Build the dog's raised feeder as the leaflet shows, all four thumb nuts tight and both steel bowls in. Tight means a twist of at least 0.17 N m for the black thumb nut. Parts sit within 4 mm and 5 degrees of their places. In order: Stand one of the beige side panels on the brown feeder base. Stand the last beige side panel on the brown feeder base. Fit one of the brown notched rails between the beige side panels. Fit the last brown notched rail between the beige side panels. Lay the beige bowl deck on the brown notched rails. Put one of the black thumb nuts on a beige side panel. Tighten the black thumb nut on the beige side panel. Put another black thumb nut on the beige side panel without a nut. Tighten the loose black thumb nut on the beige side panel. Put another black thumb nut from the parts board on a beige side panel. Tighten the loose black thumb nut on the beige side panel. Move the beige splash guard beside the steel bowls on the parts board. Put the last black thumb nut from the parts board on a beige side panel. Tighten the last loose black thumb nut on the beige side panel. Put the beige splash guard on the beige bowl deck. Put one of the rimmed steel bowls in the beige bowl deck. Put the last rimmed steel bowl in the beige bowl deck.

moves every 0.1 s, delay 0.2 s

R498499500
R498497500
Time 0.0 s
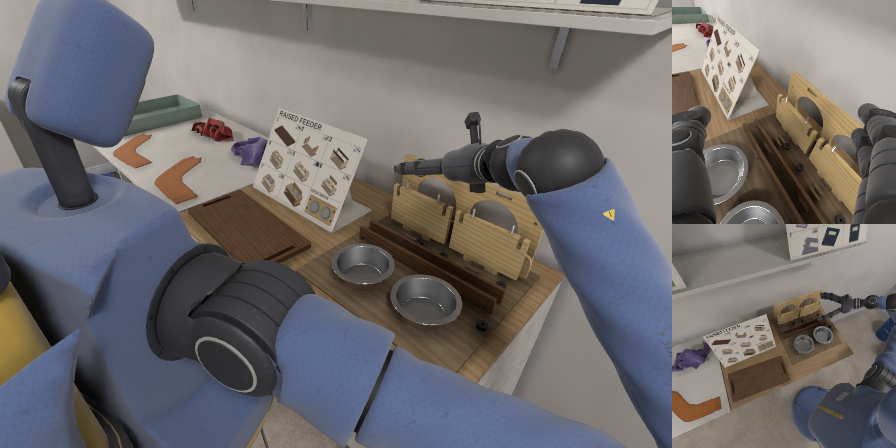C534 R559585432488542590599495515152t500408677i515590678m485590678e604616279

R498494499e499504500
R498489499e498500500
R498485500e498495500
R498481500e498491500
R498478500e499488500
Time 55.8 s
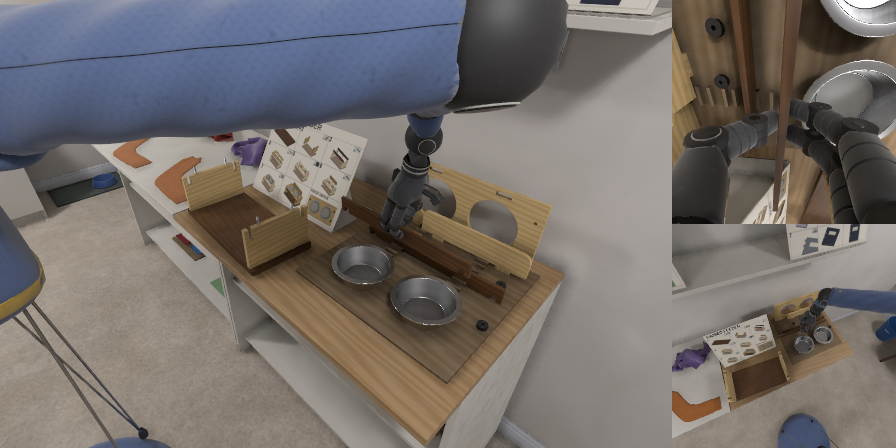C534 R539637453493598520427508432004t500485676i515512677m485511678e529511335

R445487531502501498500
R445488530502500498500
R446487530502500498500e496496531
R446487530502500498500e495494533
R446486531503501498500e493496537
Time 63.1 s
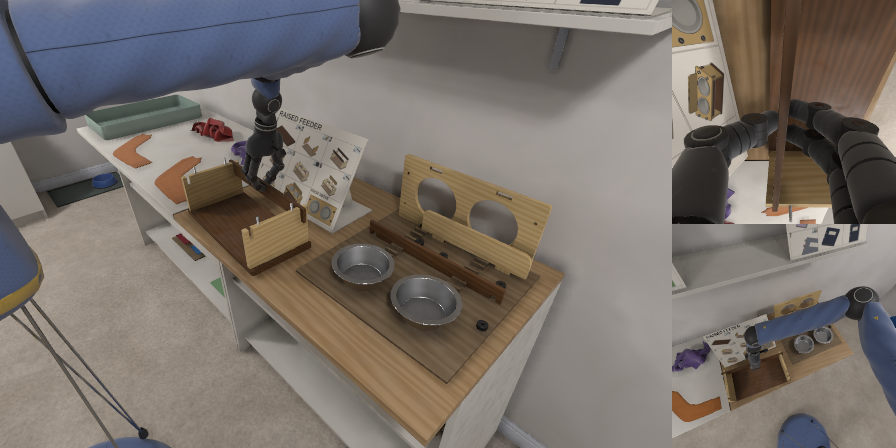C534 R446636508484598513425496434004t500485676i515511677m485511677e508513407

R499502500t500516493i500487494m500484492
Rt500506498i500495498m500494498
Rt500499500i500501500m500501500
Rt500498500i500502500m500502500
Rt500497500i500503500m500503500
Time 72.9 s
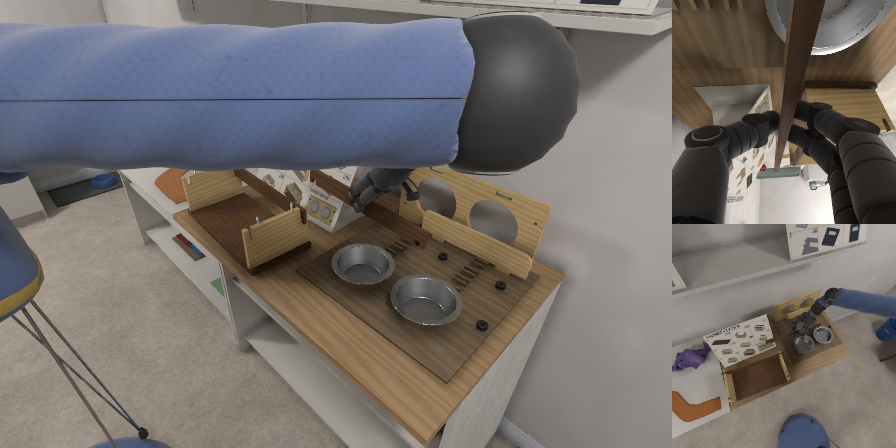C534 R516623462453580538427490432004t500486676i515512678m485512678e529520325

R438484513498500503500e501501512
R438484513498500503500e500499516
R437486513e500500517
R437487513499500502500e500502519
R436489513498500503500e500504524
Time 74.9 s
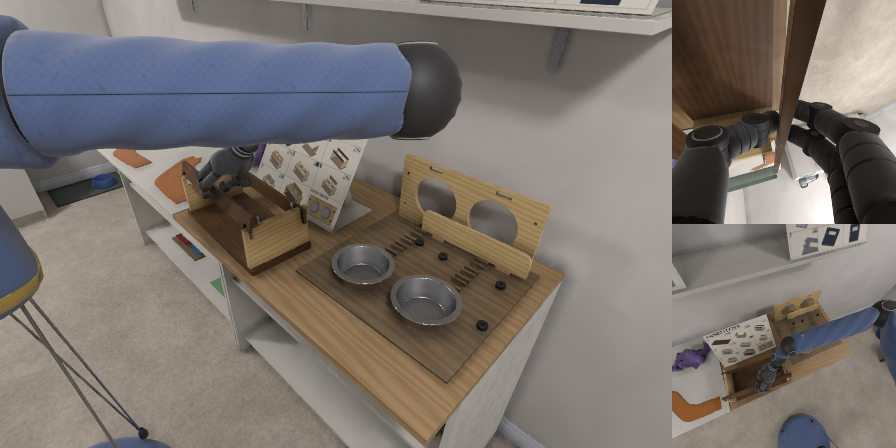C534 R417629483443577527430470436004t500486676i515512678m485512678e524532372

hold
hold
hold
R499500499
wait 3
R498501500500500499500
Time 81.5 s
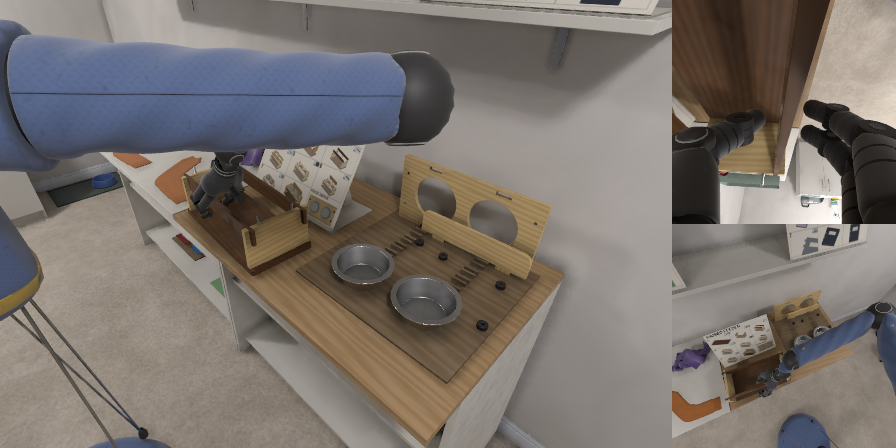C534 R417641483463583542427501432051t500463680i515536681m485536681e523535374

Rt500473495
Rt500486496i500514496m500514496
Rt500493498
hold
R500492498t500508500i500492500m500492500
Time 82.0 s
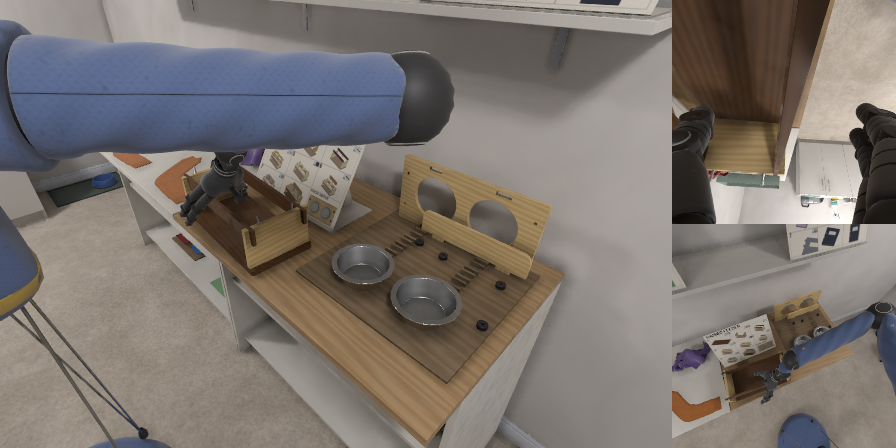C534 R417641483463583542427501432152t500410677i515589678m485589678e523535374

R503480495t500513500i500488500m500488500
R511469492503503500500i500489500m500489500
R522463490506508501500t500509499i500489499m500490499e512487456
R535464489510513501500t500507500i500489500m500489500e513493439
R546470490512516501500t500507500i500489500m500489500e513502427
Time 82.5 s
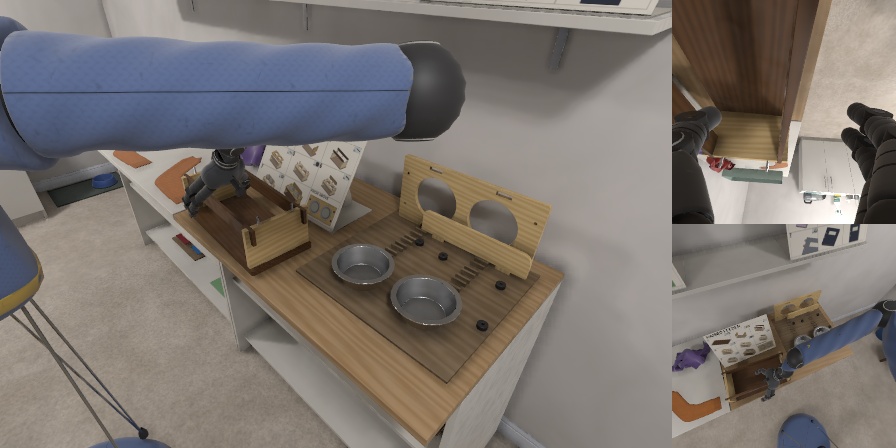C534 R421632481464582545424503435135t500420677i515577678m485577679e524532369

R554479489513518501500t500506500i500488500m500488500e509509421
R558485490513518501500t500507500i500488500m500489500e504510423
R558490490513516501500t500507500i500488500m500489500e500512425
R559494490512516501500t500508500i500488500m500488500e496513431
R561497490511515501500t500509500i500488499m500488500e494512436
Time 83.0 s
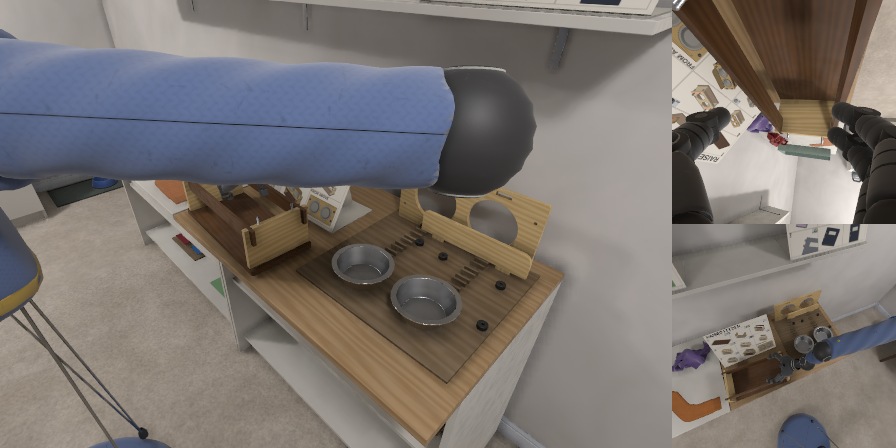C534 R448619476480569570409513461106t500431677i515559678m485560678e529531335

R561499490510515500500t500509500i500488494m500488496e492511445
R560502490510515500500t500509499i500488488m500488489e492509452
R560503490510514500500t500509500i500494493m500493492e491508459
R560505490510514500500t500509500i500496493m500496493e491509466
R560505490510514499500t500512493i500498496m500498495e492508472
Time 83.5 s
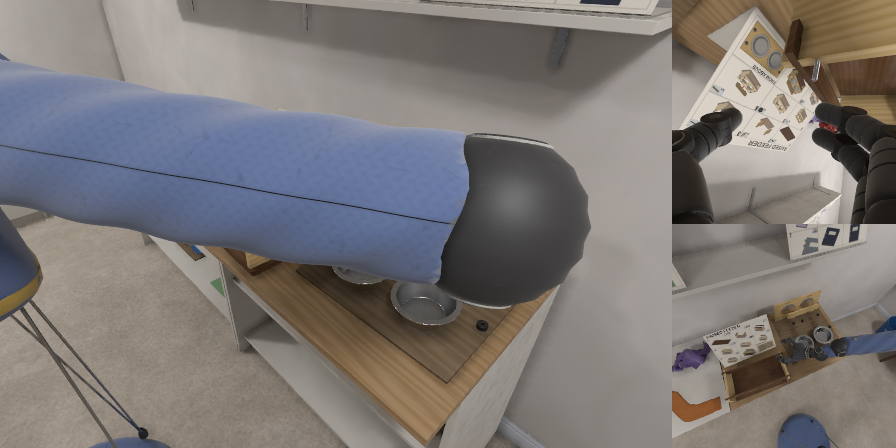C534 R480618471500555584402516489074t500444677i515540670m485541671e527536305

R559506490510514499500t500512488e493509479
R560507490509515499500t500509493i500498498m500498498e495507484
R559508491509515500500t500507502i500495498m500494498
R559508491510515500500t500499500i500501500m500500499
R559508491510516499500t500502496i500501500m500500499
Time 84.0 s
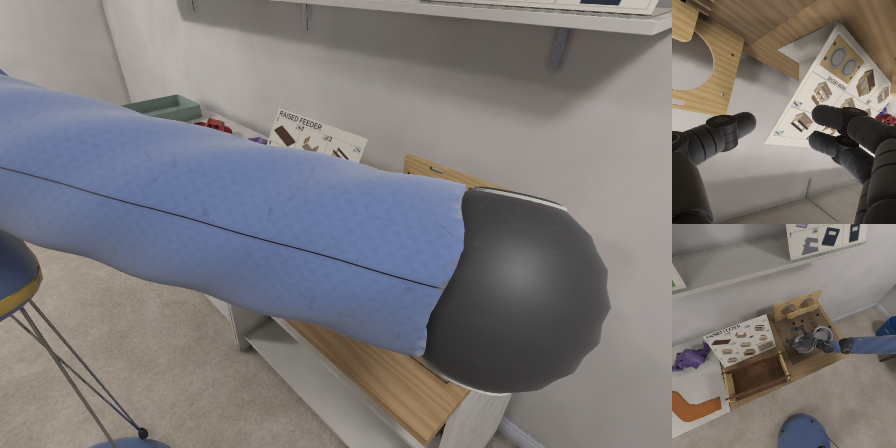C534 R513621466521541589403516516054t500460668i515536665m485537665e523539292

R559508491510517499500t500505495i500497499m500497499
R558509491510517500500t500500495i500502500m500502500e501515511
R558510491510519500500m500502501e502516516
R558509493511521500500e503521524
R558509495512524500500e503527532
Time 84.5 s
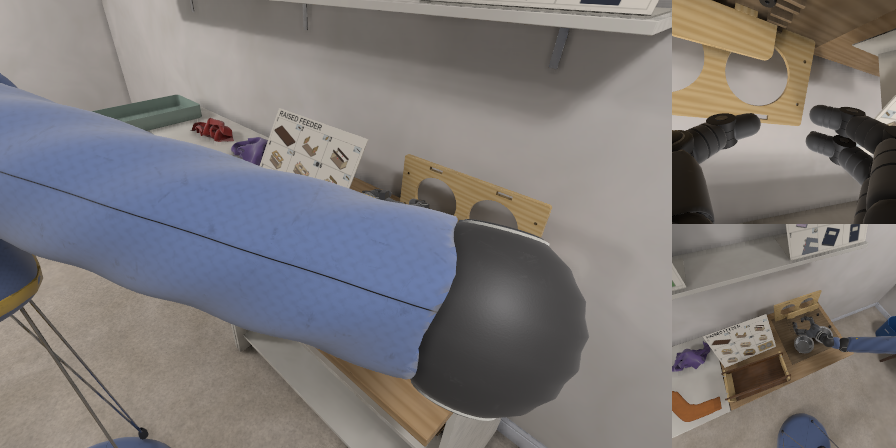C534 R546626461546526585411510545049t500464664i515535664m485535664e522545292

R552513503511521499500e503530539
R541522514507514499500e502529542
R529526520
R519521518501503500500
R510513512
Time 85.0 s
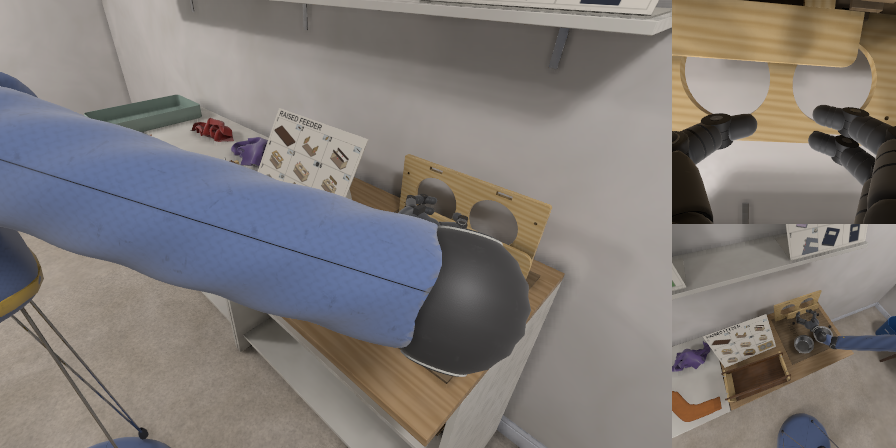C534 R574634462570514570429500570054t500461663i515538664m485537665e524556307

hold
hold
hold
hold
hold
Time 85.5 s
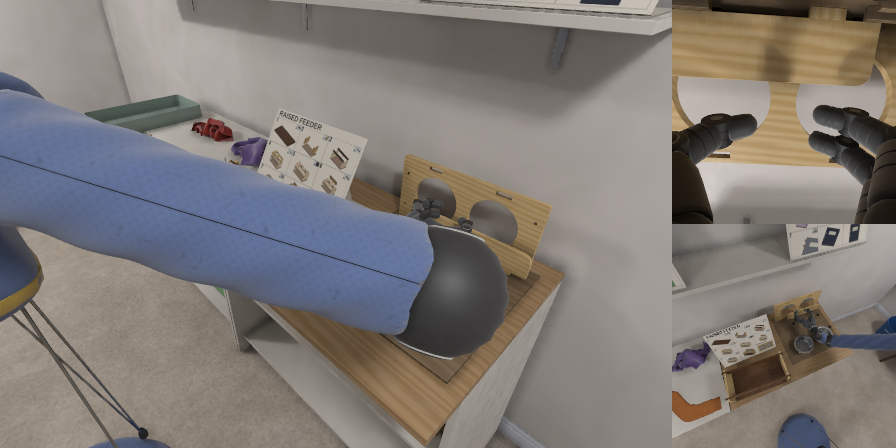C534 R578639466571514569430500571054t500461663i515538664m485537665e523561314

hold
hold
hold
R498497500
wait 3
R505499506
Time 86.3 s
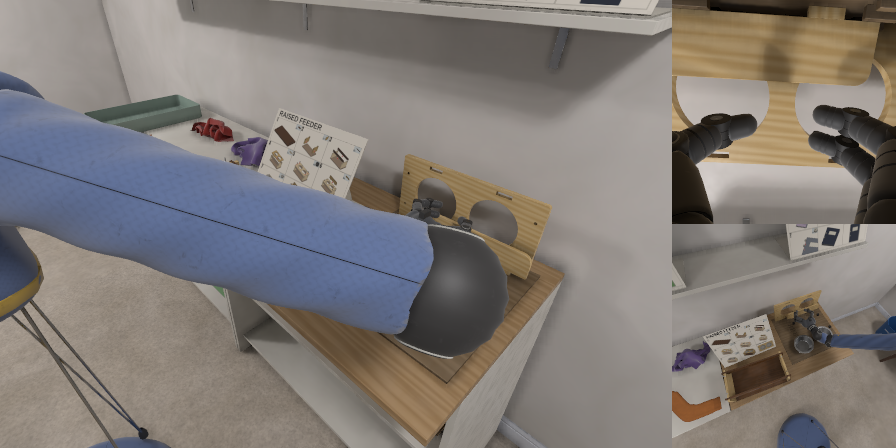C534 R578639466571514569430500571054t500461663i515538664m485537665e524561315

R512501512
R516502516500500499500
R516502516e500505518
R515502516e501502520
R515501515e500504518
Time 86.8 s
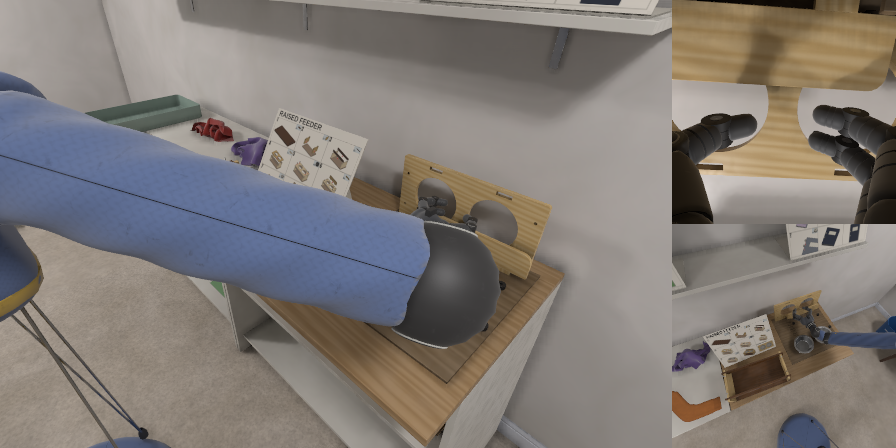C534 R584640471571513569430500571054t500461663i515538664m485537665e524563318

R514501514e499506516
R512500512
R507499507
hold
hold
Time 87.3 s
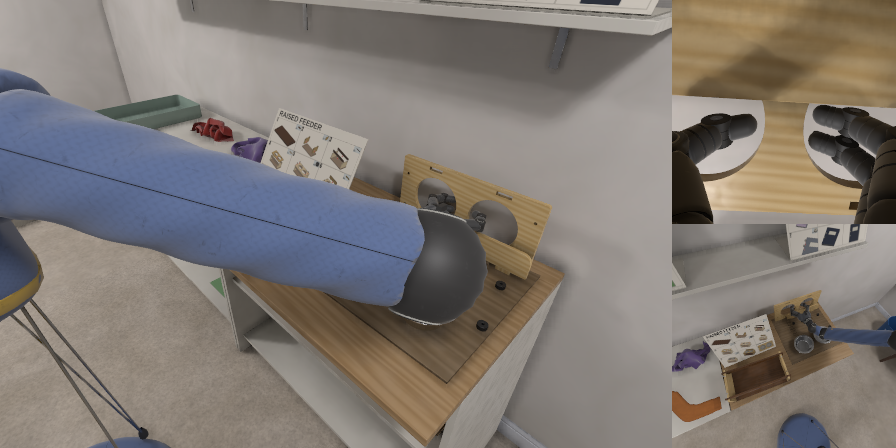C534 R592642479571513569430500571054t500461663i515538664m485537665e524564327

Rt500502497i500495496m500496495
Rt500505496
Ri500495496m500496496
Ri500496499m500496499
Rt500501499i500495500m500495500
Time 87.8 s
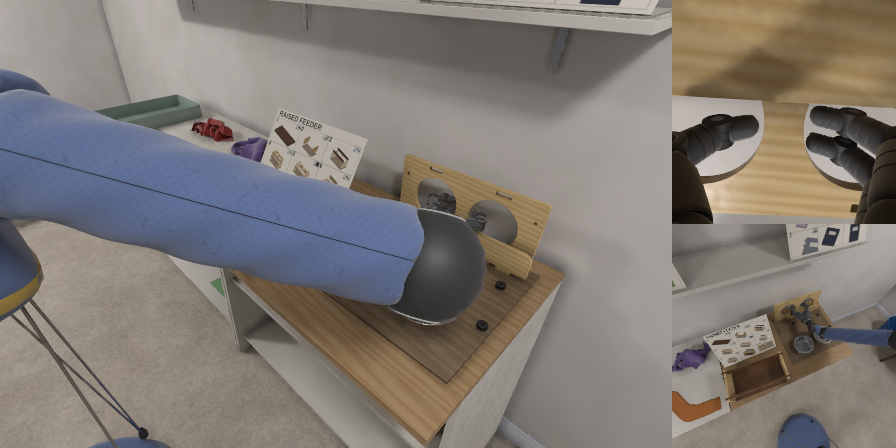C534 R592641479571513569430500571046t500465660i515533661m485533660e524564327

Rt500501500i500495500m500495500
Rt500502500i500495500m500499500
Rt500505500i500495500m500501500
Rt500506500i500495500
Ri500501500
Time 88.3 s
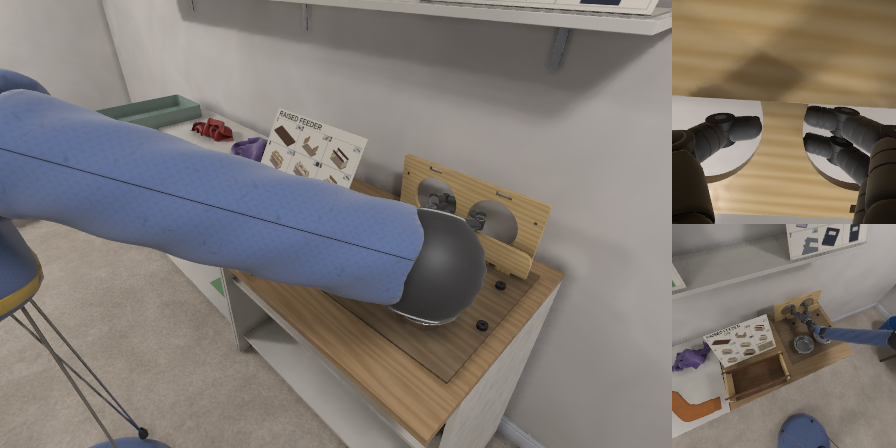C534 R592641479571513569430500571039t500467659i515527660m485530660e524564327

Rt500502499i500497499m500497499
Rt500507496i500491496m500491497
Rt500512494i500486494m500486495
Rt500514493i500486494m500487495
Rt500511495i500488495m500490496
Rt500510496i500490496m500491497
hold
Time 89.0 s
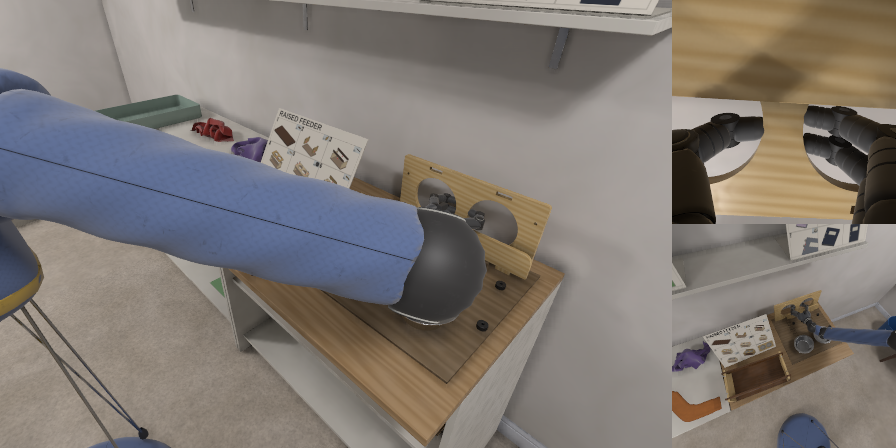C534 R592641479571513569430500571033t500471658i515526660m485529660e524564327

hold
R498487500
R498475500
R499465500i500489496
R498462500t500512494i500488495m500489496e504484491
R498462500t500514494i500487495m500488496e504483491
R497463501t500514493i500486494m500487495e503486491
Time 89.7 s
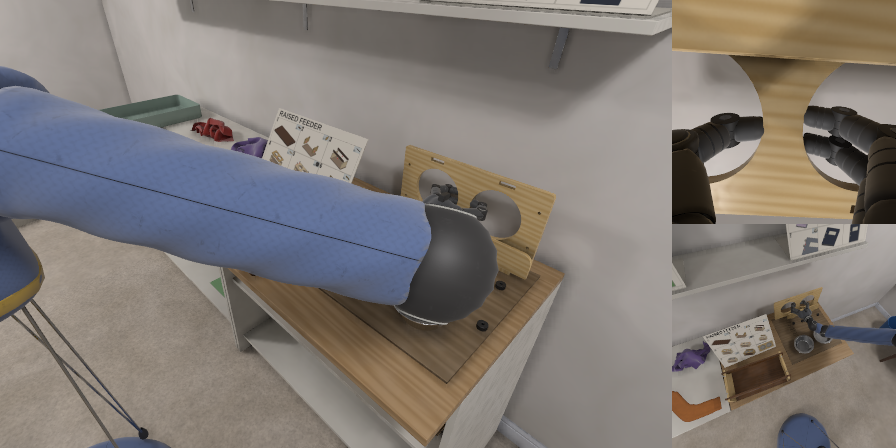C534 R592632479571513569430500572033t500471658i515526660m485529660e524561324

R498469500e502489491
R499475500e502491495
R499485500
hold
hold
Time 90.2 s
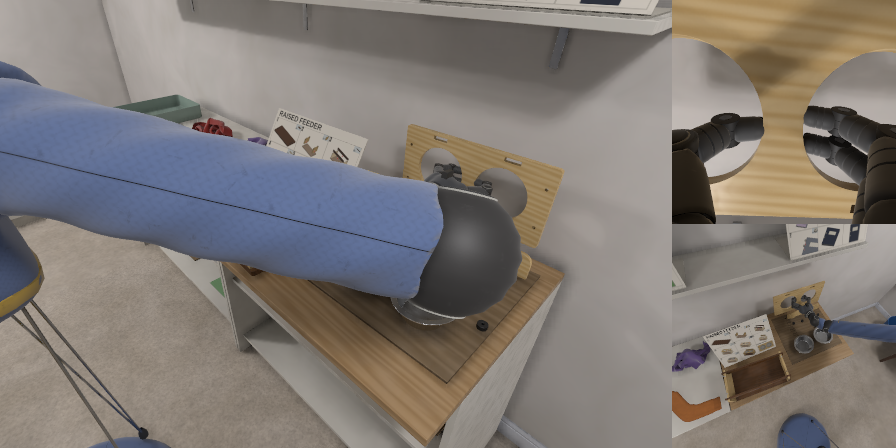C534 R592617479571513569430500572033t500472658i515525660m485528660e526553319

hold
hold
Re502494507
Re503488509
Re503486509
Re503488509
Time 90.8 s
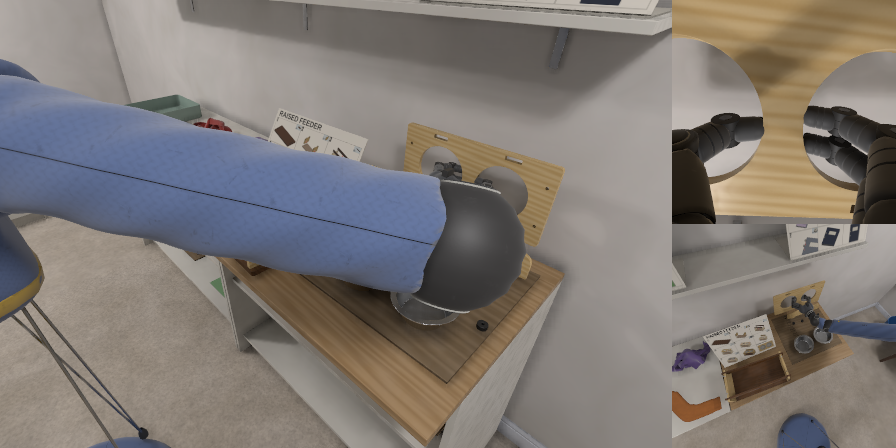C534 R592617479571513569430500571033t500472658i515525660m485528660e526552319

R498497499e503487509
Re503487510
Re502488509
hold
hold
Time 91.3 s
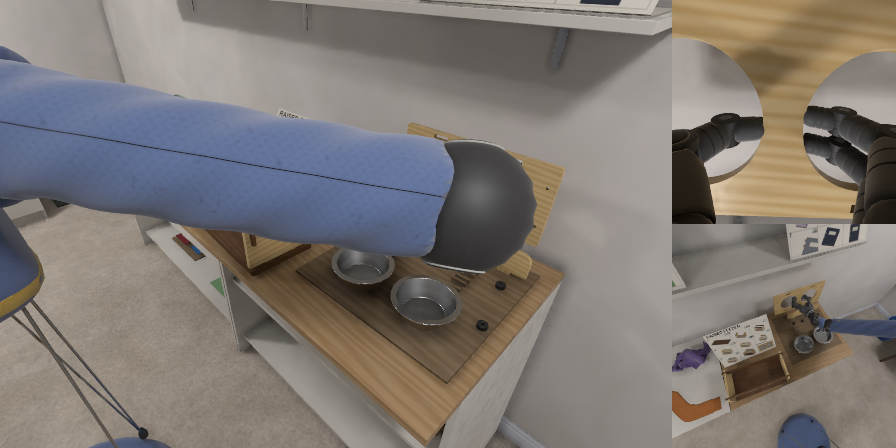C534 R592617479571513569430500571033t500472658i515525660m485528660e528544323

hold
hold
R489491501498496505500
R478484502496491511500
R465477502494487517500
R454475503492485521500e499469470
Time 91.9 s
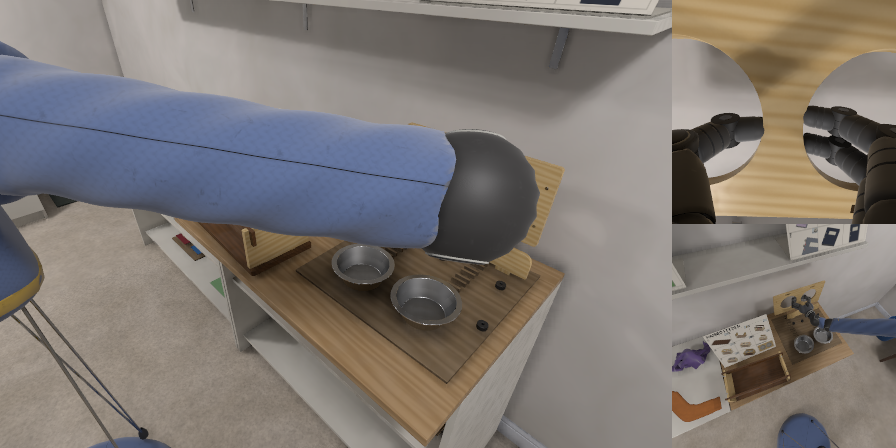C534 R590617479569516571429499570033t500472658i515525660m485528660e528541322

R445478504489485524500e499470479
R440483506486487525500e500474492
R437489506485490523500e501476506
R437492507484492521500e503478518
R436496507483494520500e503479528
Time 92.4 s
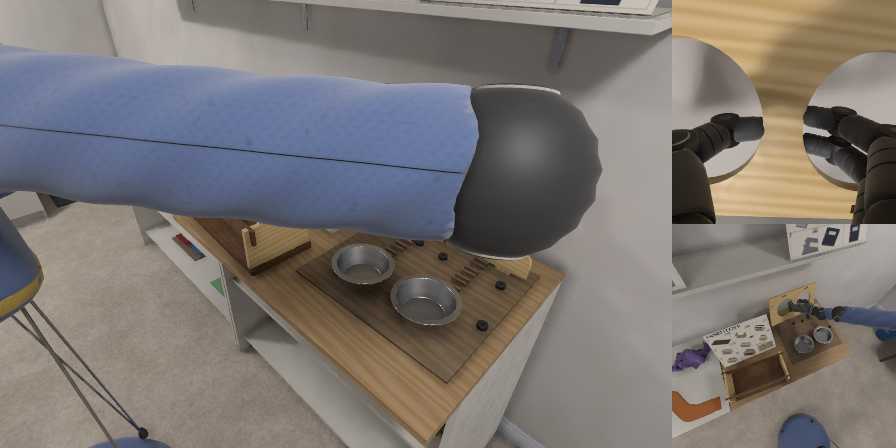C534 R566608482540547579418480553033t500471658i515525660m485528660e528528310

R436498508482495518500e503479536
R436501508482497516500e503482546
R436500509481498515500e501480553
R436504508480499513500e499481559
R436505508480500512500e496484564
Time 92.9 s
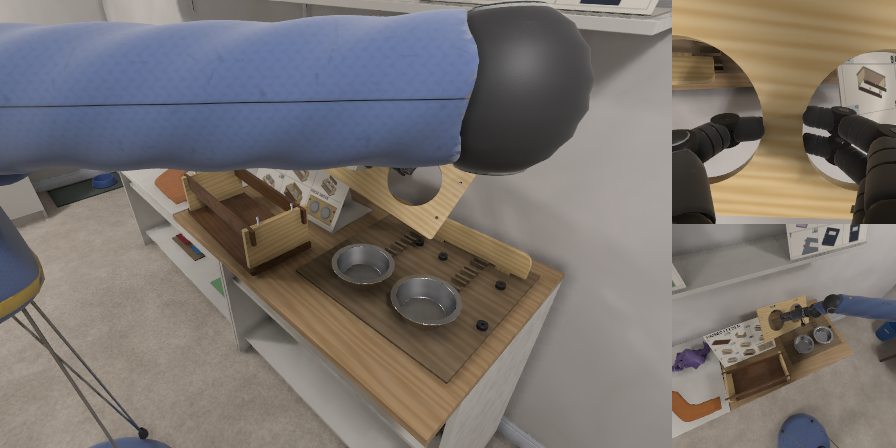C534 R533608485513575565422468553033t500471658i515525660m485528660e529517324

R436505509479501510500e493483569
R436507508478502509500e489486574
R436508509478503507500e484488578
R436509509478503506500e479489579
R437509509477503504500
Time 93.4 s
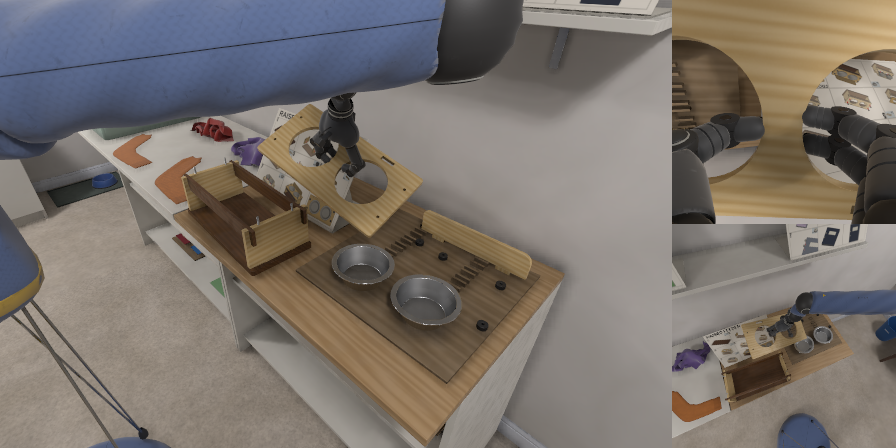C534 R499613489496594535429473564033t500471658i515525660m485528660e527508356

R437509508477503503500e468494582
R436510508481503501500e463486577
R436510508486502500500e461482568
R436509507492501500500e465482553
R437509506e473495540
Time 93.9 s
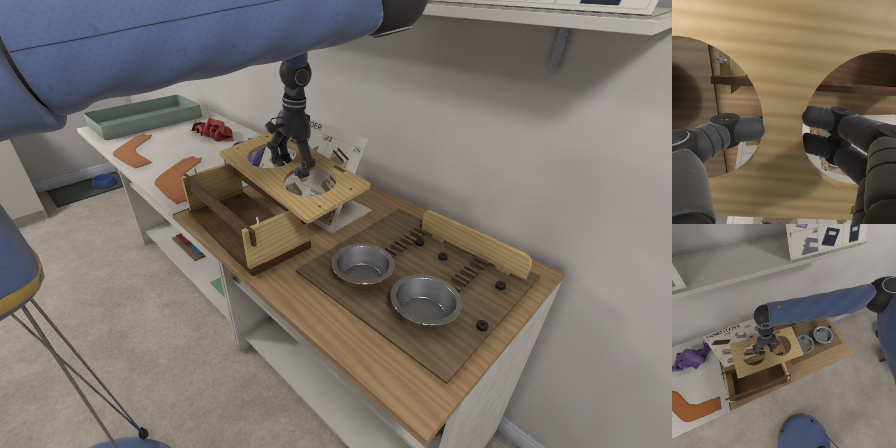C534 R467620493490599500434493575033t500471658i515525660m485528660e513502395

R442508505499500501500e480507531
R450507504e484511525
R467510503e489513518
R482512502e494513511
R492509500e498510505
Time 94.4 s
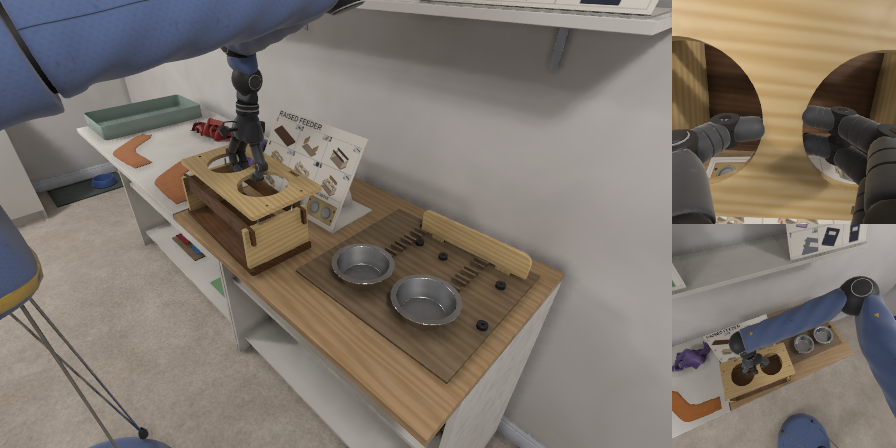C534 R436625496490599492435499576033t500471658i515525660m485528660e499500417

Re500506501
hold
hold
hold
hold
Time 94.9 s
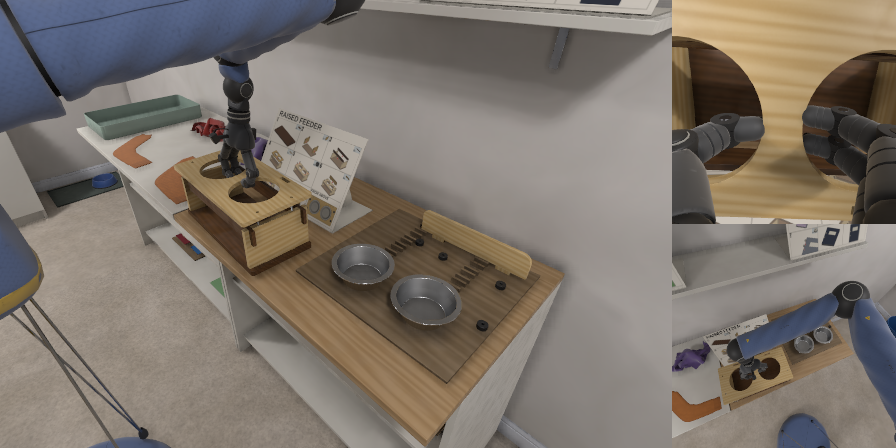C534 R432630497489599492435499576033t500471658i515525660m485528660e497503419

hold
hold
hold
R499498500
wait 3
R499498500498501500500
R498498501497501501500m500489496
R498499501
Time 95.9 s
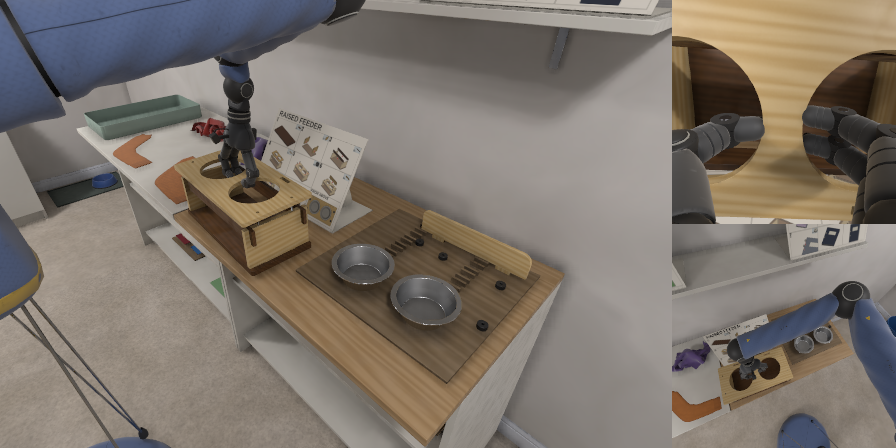C534 R432630497489599492435499576033t500471658i515525660m485528660e498503419

R498499501499500501500
R499500500
R499500499
R499500499
R498500500
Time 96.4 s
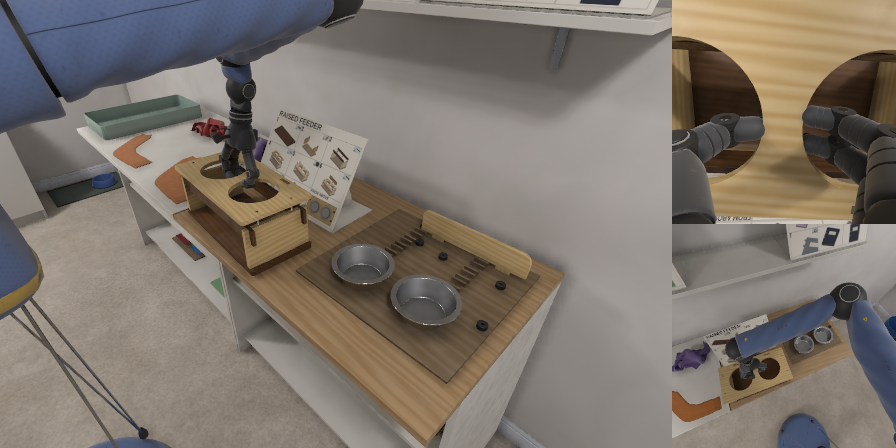C534 R432631497488599489435500576033t500471658i515525660m485528660e497504421

R498500500
hold
R499499499
hold
hold
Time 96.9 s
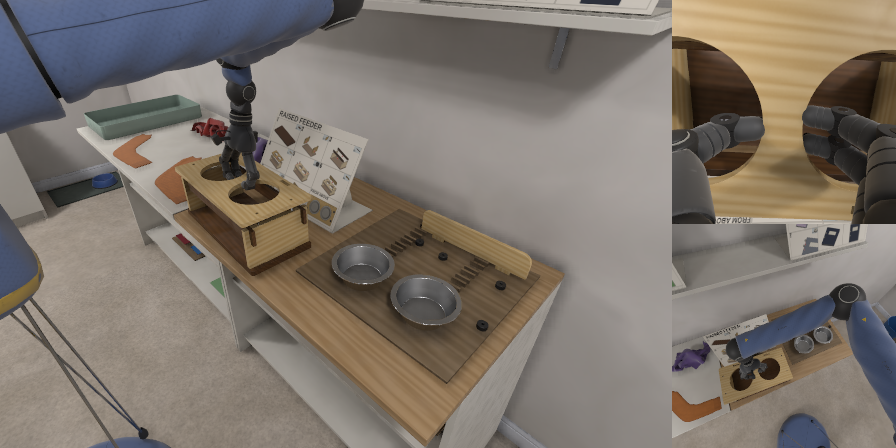C534 R432632497488599489435500576033t500471658i515525660m485528660e497505421

hold
R499499500
R499502500
R498503500
R498503500
R499503500
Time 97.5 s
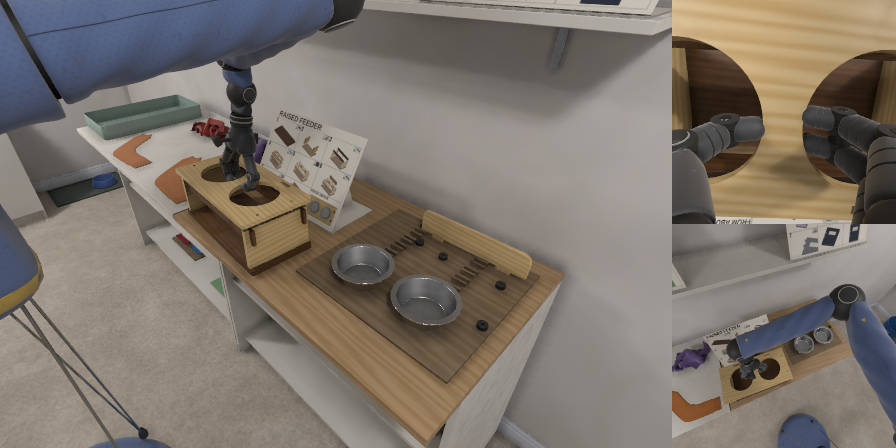C534 R432633497488599489435500576033t500471658i515525660m485528660e497506421

R499503499
R499502499e498501502
R499502500
R499501500
R498501500t500511495i500489495m500491497
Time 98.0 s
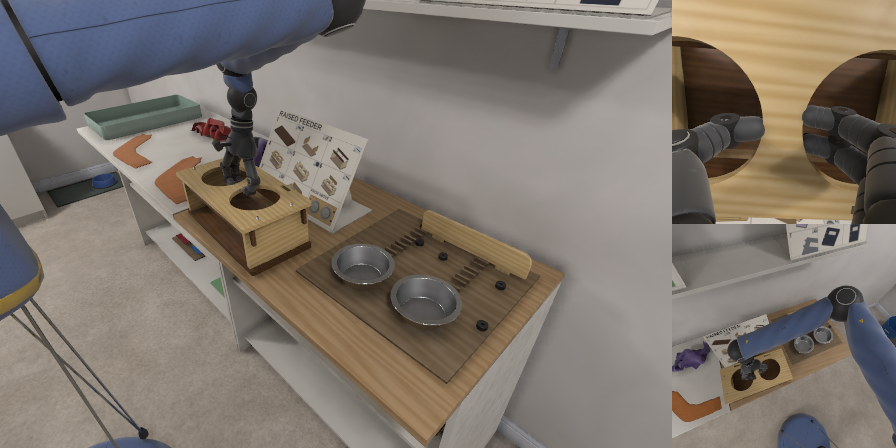C534 R432636497488599489435500576033t500471658i515525660m485528660e496508421

R499500500t500504498i500496498m500497499
Rt500499500i500501500m500501500
Rt500498500i500502500m500502500
Rt500497500i500503500m500503500
Rt500496501i500504500m500504500
Rt500492504i500510503m500508505
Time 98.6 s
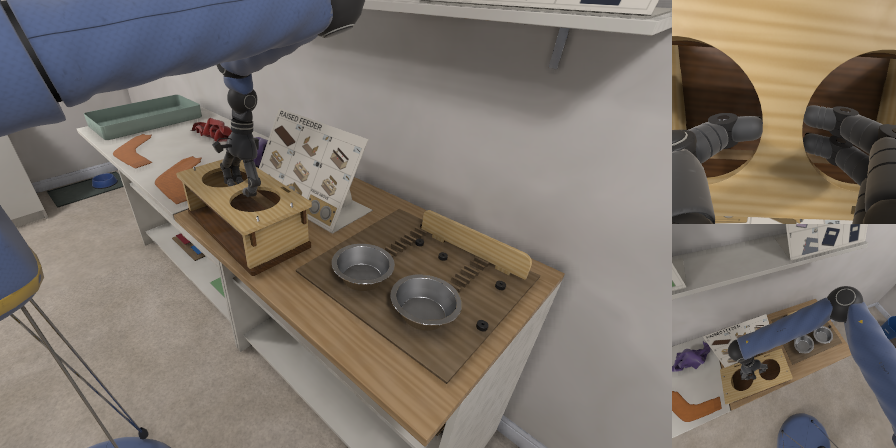C534 R432637497488599489435500576037t500469658i515527660m485530660e496508422

R498499499t500494503i500508503m500506504
Rm500503502
hold
hold
Rt500501500
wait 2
Re501507500
Rt500499500e505516497
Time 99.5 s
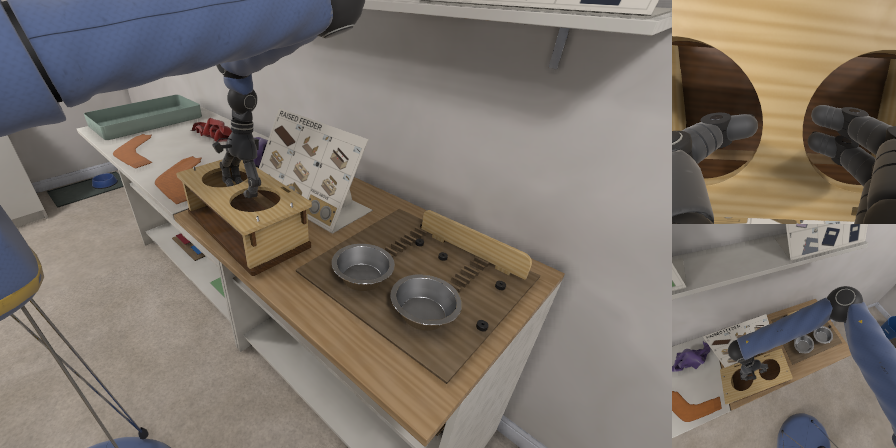C534 R432637497488599489435500576051t500462662i515536663m485536663e496508422

R499499500e505523497
Re506524496
hold
hold
hold
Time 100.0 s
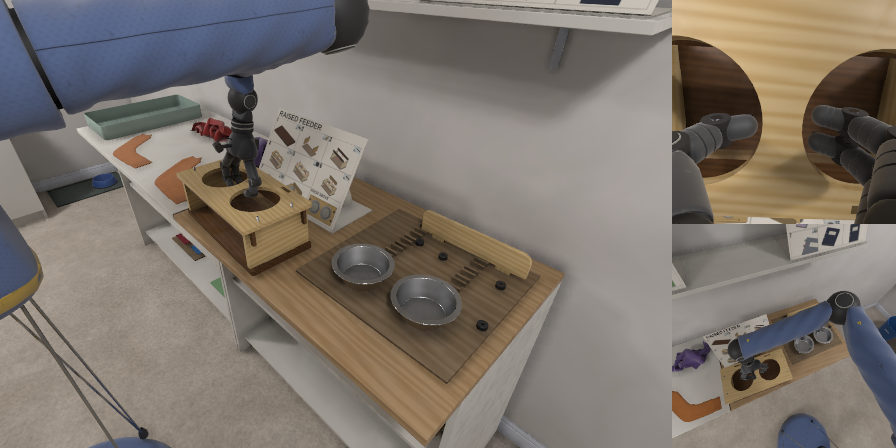C534 R432637497487599489435500576052t500462661i515536663m485536663e498515420

hold
hold
R501485499e498481500
R505472498t500505497i500496497m500496497e500468496
R520467494t500507498i500494498m500494498e508471485
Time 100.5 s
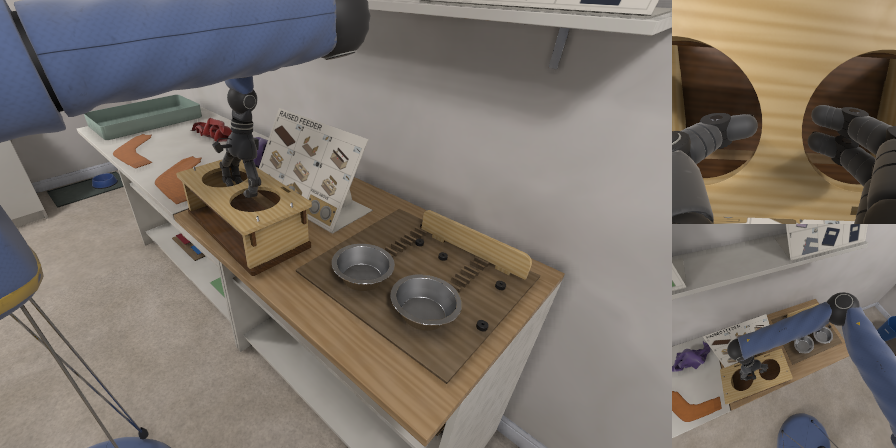C534 R432637497487599489435500576052t500462661i515536663m485536663e499516420

R538475488t500504498i500497499m500497499e517483474
R554485485t500500499i500499499m500499499e522490467
R560494484500499500500t500506499i500494499m500494499e522495466
R562500484501493500500t500502500i500494497m500493497e519497469
R560502483502486500500t500505500i500497499m500496499e517496470
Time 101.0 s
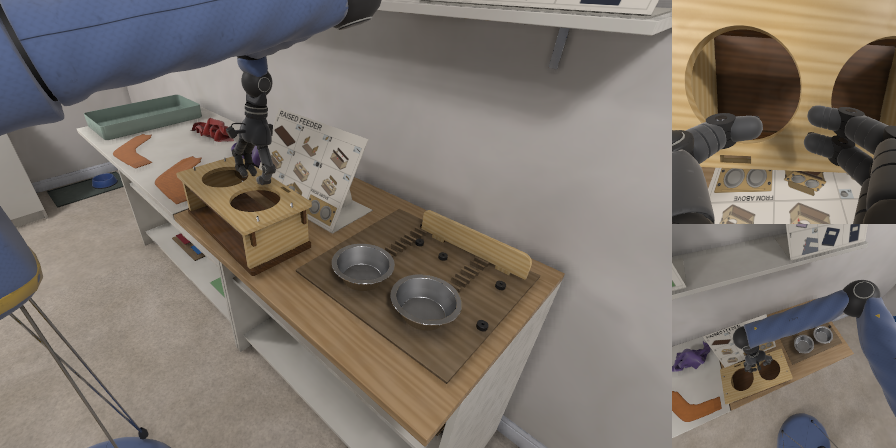C534 R447625493488599490435500576043t500467659i515532661m485532661e504504410

R555502484504478501500t500503499i500498499m500498499e514495473
R549503485505472501500t500509496i500494498m500494498e511493476
R548504487505469501500t500499499i500500501m500499500e509493479
R548506487505468501500t500504498i500495499m500495499e508495481
R549506487505468500500t500496503i500502502m500502502e507496483
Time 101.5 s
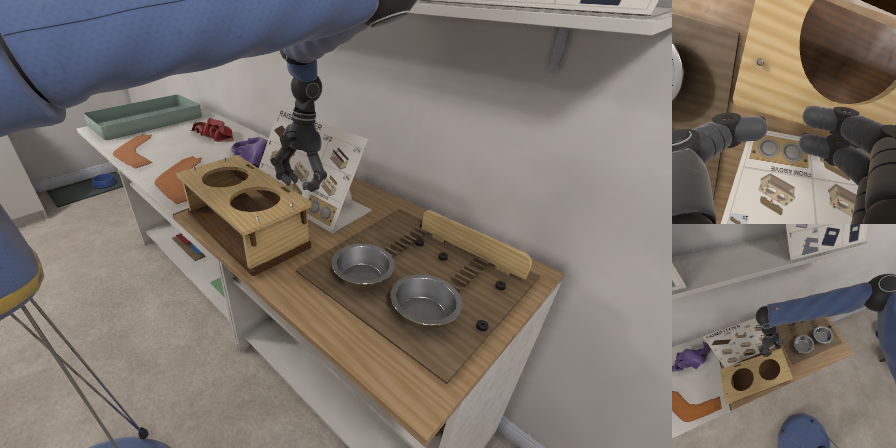C534 R478627485488599491416494553029t500474657i515526659m485526659e513500393

R549506486505468500500t500499502i500501501e507496482
R548507486505468500500e507500483
R548507486505468500500e509510482
R549507486505468499500e509514483
R549508486504468499500e509518484
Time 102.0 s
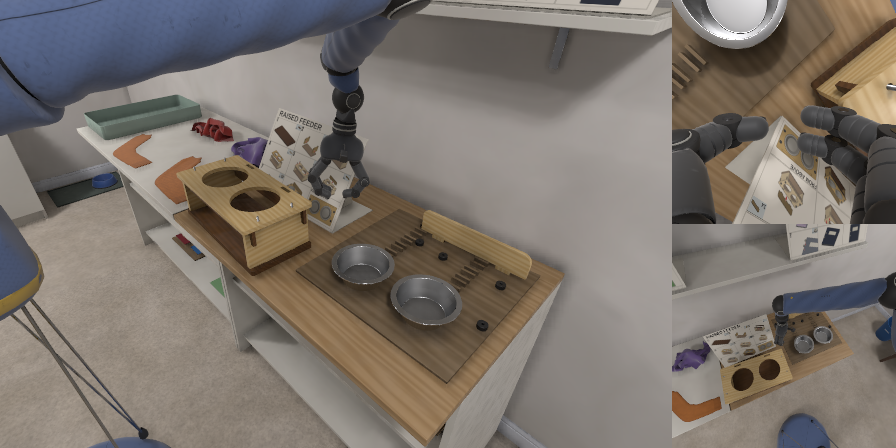C534 R504631477490599494401490497029t500473658i515525660m485525660e517497383

R548508486504468499500e507514487
R547509486504468499500e506514489
R546508487504468498500e505514491
R545507487503468498500e505517491
R544507487503468498500e504516493
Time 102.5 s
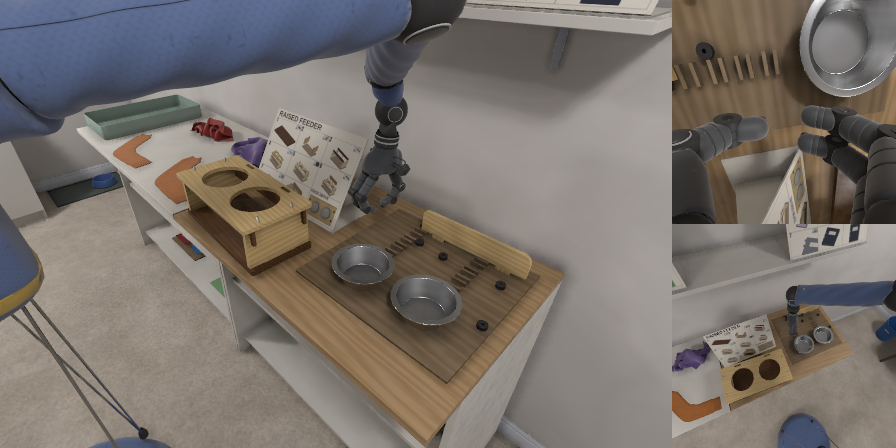C534 R531636470492600497419492441030t500473658i515525660m485525660e522504374

R544507487503468498500e503516496
R542507488502467497500e502516499
R540506488502467497500
R539505489502468497500e500511503
R537506489502469497500e500514504
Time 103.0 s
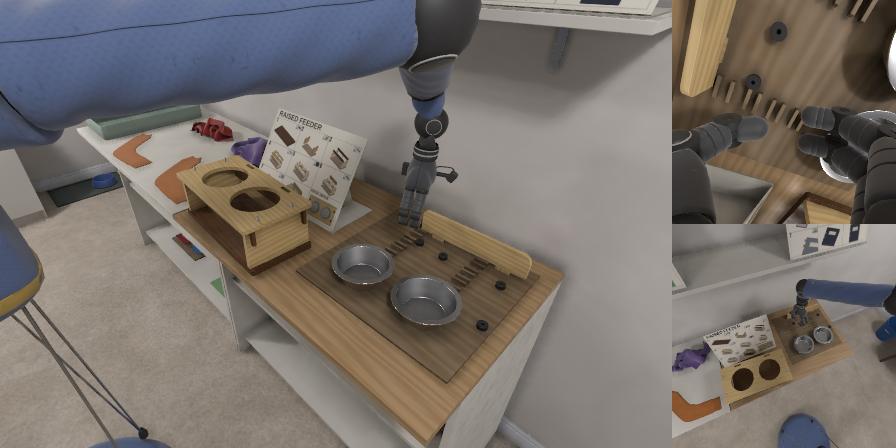C534 R555641464496600498466497406030t500473658i515525660m485525660e524510370

R531515490501472498500e500523506
R525525492501477498500e500527508
R514529496501487498500
R504525499501495498500
R498514500500499499500
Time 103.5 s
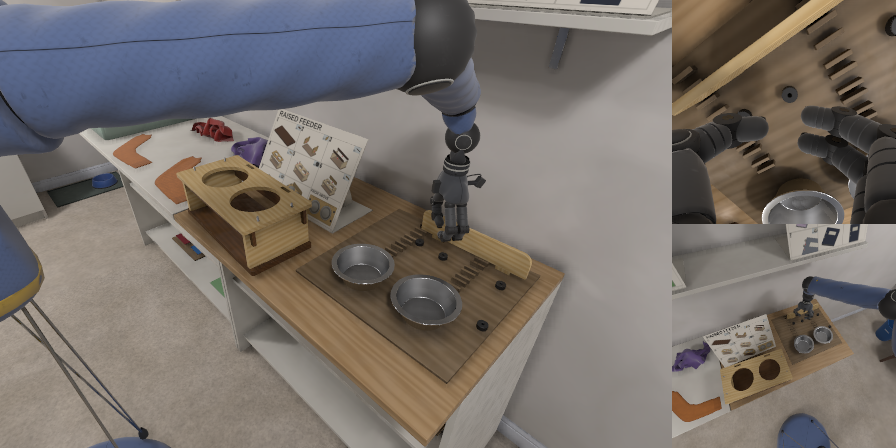C534 R574649459499600500518500402030t500473658i515525660m485525660e524518371

hold
hold
hold
hold
R498507499
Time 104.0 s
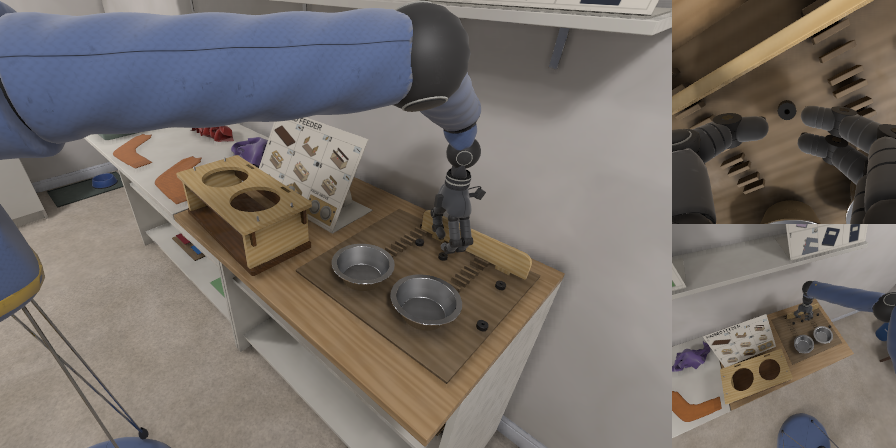C534 R576656458500600500522500403030t500473658i515525660m485525660e524522372

R498515499
R499520499
R499519500
R498518499
R499513498
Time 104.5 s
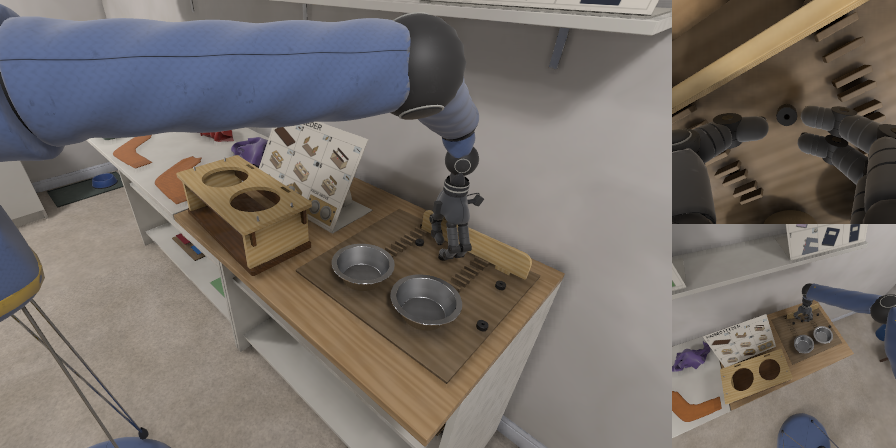C534 R576662458500600500522500403030t500473658i515525660m485525660e523525374

R499506499
hold
hold
Rt500505500i500496500m500496500
Ri500495500m500495500
